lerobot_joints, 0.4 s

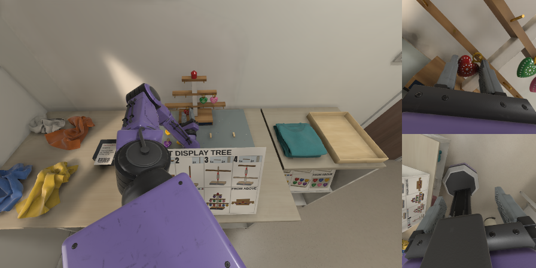R joints 170 35 35 119 -8 -91 72, 385 -177 391, 0 0 -100, 0 -100 0, 94. L joints 71 74 43 95 -64 131 140, 372 643 96, 42 89 18, 69 -44 57, 40. Torso joints 800. Base. Head 57 52. Camera 91 64 710, 34 52 -78, 84 -54 0
{"right_j1.pos": 169.7, "right_j2.pos": 35.0, "right_j3.pos": 34.9, "right_j4.pos": 118.7, "right_j5.pos": -8.4, "right_j6.pos": -91.4, "right_j7.pos": 71.9, "right_grip.pos": 100, "left_j1.pos": 71.4, "left_j2.pos": 74.2, "left_j3.pos": 42.6, "left_j4.pos": 95.0, "left_j5.pos": -64.1, "left_j6.pos": 131.5, "left_j7.pos": 140.5, "left_grip.pos": 43, "t1.pos": 799.9, "forward.pos": 0.0, "left.pos": 0.0, "turn_left.pos": 0.0, "pan.pos": 57.3, "tilt.pos": 51.5}

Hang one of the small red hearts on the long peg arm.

{"right_j1.pos": 169.6, "right_j2.pos": 34.8, "right_j3.pos": 35.0, "right_j4.pos": 118.5, "right_j5.pos": -8.3, "right_j6.pos": -91.3, "right_j7.pos": 71.9, "right_grip.pos": 100, "left_j1.pos": 71.2, "left_j2.pos": 74.0, "left_j3.pos": 42.7, "left_j4.pos": 94.2, "left_j5.pos": -63.1, "left_j6.pos": 130.3, "left_j7.pos": 141.5, "left_grip.pos": 39, "t1.pos": 799.7, "forward.pos": 0.0, "left.pos": 0.0, "turn_left.pos": 0.0, "pan.pos": 57.3, "tilt.pos": 51.5}
